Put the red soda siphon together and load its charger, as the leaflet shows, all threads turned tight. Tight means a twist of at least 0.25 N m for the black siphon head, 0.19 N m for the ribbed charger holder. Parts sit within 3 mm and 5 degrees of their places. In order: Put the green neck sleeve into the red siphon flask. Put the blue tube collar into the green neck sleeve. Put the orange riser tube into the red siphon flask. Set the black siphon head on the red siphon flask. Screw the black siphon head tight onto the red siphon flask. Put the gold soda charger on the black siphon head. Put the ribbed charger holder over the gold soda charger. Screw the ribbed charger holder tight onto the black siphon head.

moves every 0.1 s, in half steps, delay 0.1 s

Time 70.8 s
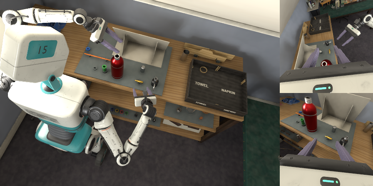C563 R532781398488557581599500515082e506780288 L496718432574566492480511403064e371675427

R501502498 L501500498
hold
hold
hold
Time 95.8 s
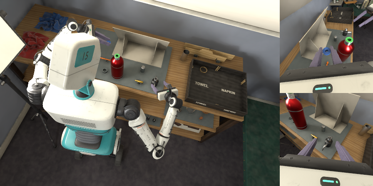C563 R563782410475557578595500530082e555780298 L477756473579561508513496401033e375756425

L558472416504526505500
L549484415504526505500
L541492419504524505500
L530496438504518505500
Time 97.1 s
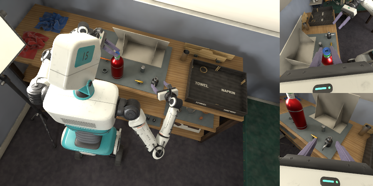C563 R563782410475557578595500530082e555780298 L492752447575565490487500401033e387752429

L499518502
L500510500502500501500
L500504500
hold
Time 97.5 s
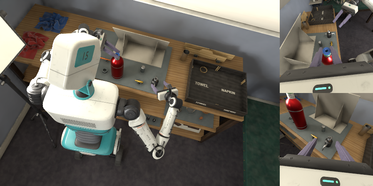C563 R563782410475557578595500530082e555780298 L492755447575566491487501401033e385754428

hold
L500500500500500500520
hold
hold
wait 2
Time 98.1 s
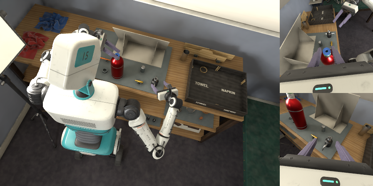C563 R563782410475557578595500530082e555780298 L492755447575566491487501401053e385754428

hold
R500508507 L494488501
R501522520498500499500 L482468502
R501536534 L468466512502500504500
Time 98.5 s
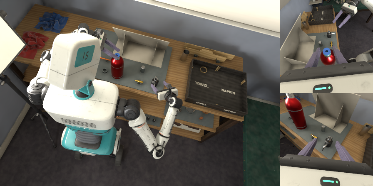C563 R563783412475558578595500530082e555780298 L491753447575566491487501401053e385753428

R503548546498500499500 L454480524504502512500
R502552550497500498500 L449508538504502522500
R501550547 L457538545507502529500
R501540537498500499500 L465558547509500533479
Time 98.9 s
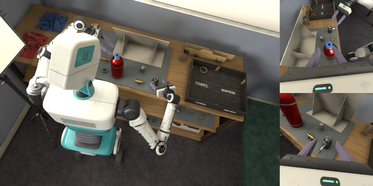C563 R563794422475559577595500531082e558782303 L482752454567574492486502401053e383747430

R502528526 L471566546511500534500
R501516516 L475570543511500534500
L480574540512502532500
R500502500 L483578535512502532500
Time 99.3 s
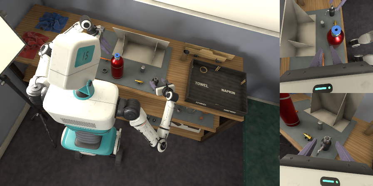C563 R564799427475560576595500531082e559783307 L476767463546589498485506401032e387742431

L486582531511502534500
L490584529511502534500
L495584525510504531500
L502578521510504531500e552496499
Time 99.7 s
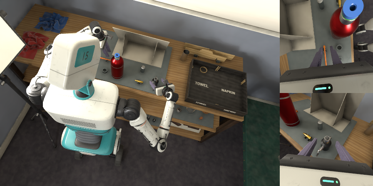C563 R564799427476560576595500531082e559783307 L473785470522597504480509402032e395742432

L511570520510502528500
L515554517508502523500
L514538512506500516500
L509520508505500511500
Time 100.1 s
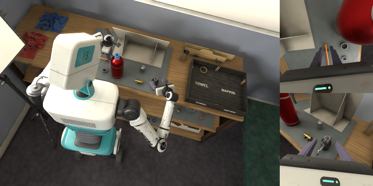C563 R564799427476560576595500531082e559783307 L475799474503600510476510403032e407741431

L503506502502500504500
hold
hold
hold
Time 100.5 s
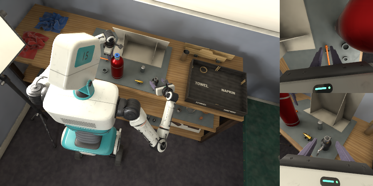C563 R564799427476560576595500531082e559783307 L476801475499599511476510403032e411741430

L501516503
L499534504
L499542504
L499542504
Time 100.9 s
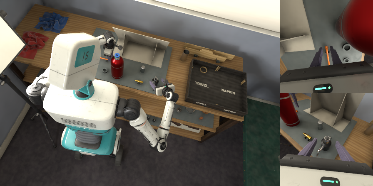C563 R564799427476560576595500531082e559783307 L476806475500599511476510403032e412743430

L501536503
L501528503
L501514503
L500504500
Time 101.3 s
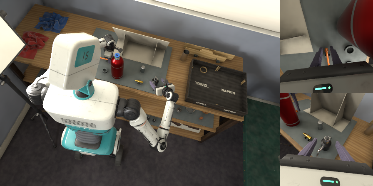C563 R564799427476560576595500531082e559783307 L476813476500599511476510403032e413747429

hold
L500500500500500500468
L500500500
hold
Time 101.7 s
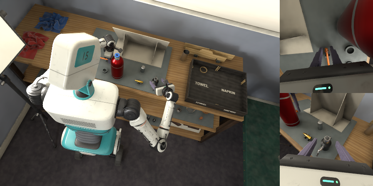C563 R564799427476560576595500531082e559783307 L476813476500599511476511403024e413747429

hold
hold
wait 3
L500474500
L501444498
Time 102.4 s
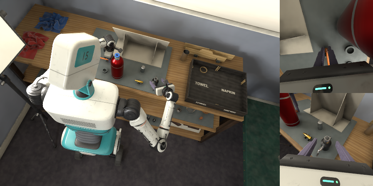C563 R564799427476560576595500531082e559783307 L476812476500599511476510403016e412747429

L506424495496500488500e473470511
L511416488494498474500e452478513
L511410484491498467500e444486510
L514412480489500466500e449490506
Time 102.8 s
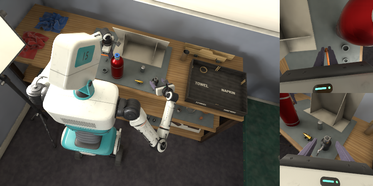C563 R564799427475560576595500531082e559783307 L477795474513599509478511403016e407742431

L515412481491500464500
L515412481491500464500
L514412480491500464500
L513410482491500464500
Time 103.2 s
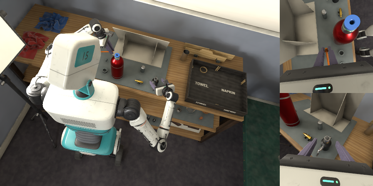C563 R564799427475560576595500531082e559783307 L481773469542591501482510402016e394741432

L514410483492500463500
L515410481492500463500
L514410480491500464500e475502497
L513408482491502464500
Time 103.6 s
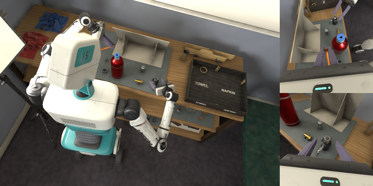C563 R564799427475560576595500531082e559783307 L483755466562578497484508402016e390742431

L511406484492500463500
L513406482492500463500
L513406482491500464500
L511406481491500464500
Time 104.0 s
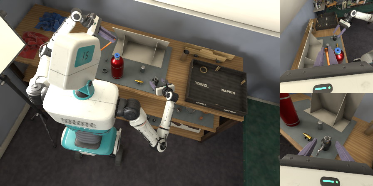C563 R564799427475560576595500531082e559783307 L486734462581558492486506401016e386743431

L510406482492500463500
L509406484492500463500
L510404482492500463500
L509406480492500463500
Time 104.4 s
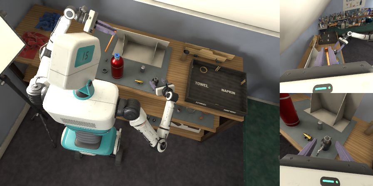C563 R564799427476560576595500531082e559783307 L488713458594533489487503401016e386745430

L510420471492500465500
L513436460493500468500
L512464457494500477500
L511486464497502486500
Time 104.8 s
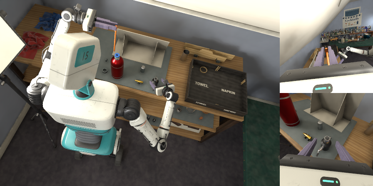C563 R564799427476560576595500531082e559783307 L490697451599508488488500401016e388750429

L506498477497502493500
hold
L500500500
hold
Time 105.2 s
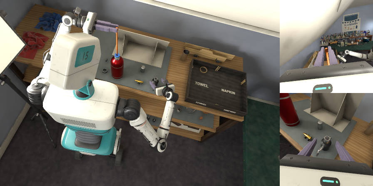C563 R564799427476560576595500531082e559783307 L491697447599504488488499401016e389754428

R499502502 L500502500
R497516508 L498512499503500499500
R496532517 L496522499
R495540521497500501500 L496522499
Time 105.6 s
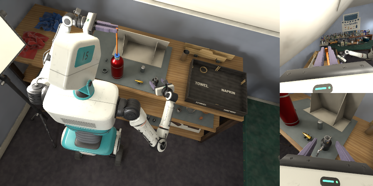C563 R563802428476560576595500531082e559783307 L491698447599504488488501401016e389755428

R494542520 L497518501
R495536518 L500510500
R496528512 L500504500
R498514506
